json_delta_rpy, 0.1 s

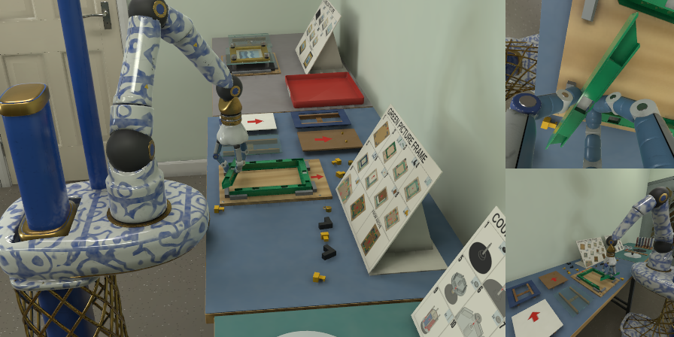R 306 289 74, 0 -1 -100, 97 -24 0, 11, tips 0 -19 145, 5 9 141, -6 9 141. Base. Camera 287 -1356 901, 4 89 -45, 100 -6 -4

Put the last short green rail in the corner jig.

{"arm": {"position": {"x": -2.2, "y": 9.7, "z": -4.7}, "rotation": {"roll": 0.1, "pitch": -0.1, "yaw": 3.8}, "grip": 0.00}}
